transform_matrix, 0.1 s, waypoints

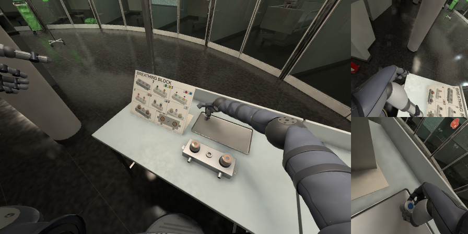R 743 -126 41, 0 1 -100, 99 15 0, 14, tips 15 25 124, 15 65 125, 6 43 73, -10 40 65, -22 39 58. L 393 409 508, 71 -27 -65, 6 -90 43, 96, tips 15 12 123, 21 -106 124, 4 -106 125, -13 -107 122, -28 -104 102. Base. Camera 130 10 663, 68 8 -73, 12 -99 0
right matrix: -0.146 0.989 0.003 0.743 0.989 0.146 0.007 -0.126 0.007 0.004 -1.000 0.041; gripper: 0.014; thumb: 0.015 0.025 0.124; index: 0.015 0.065 0.125; middle: 0.006 0.043 0.073; ring: -0.010 0.040 0.065; little: -0.022 0.039 0.058
left matrix: 0.704 0.057 0.707 0.393 0.340 -0.902 -0.266 0.409 0.623 0.428 -0.655 0.508; gripper: 0.096; thumb: 0.015 0.012 0.123; index: 0.021 -0.106 0.124; middle: 0.004 -0.106 0.125; ring: -0.013 -0.107 0.122; little: -0.028 -0.104 0.102
base: 0.000 0.000 0.000

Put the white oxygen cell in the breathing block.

right matrix: -0.146 0.989 0.002 0.738 0.989 0.146 0.007 -0.127 0.007 0.003 -1.000 0.056; gripper: 0.000; thumb: 0.016 0.039 0.121; index: 0.017 0.052 0.121; middle: 0.006 0.043 0.070; ring: -0.010 0.040 0.062; little: -0.020 0.040 0.056
left matrix: 0.704 0.057 0.708 0.394 0.340 -0.902 -0.266 0.409 0.623 0.428 -0.655 0.509
base: 0.000 0.000 0.001
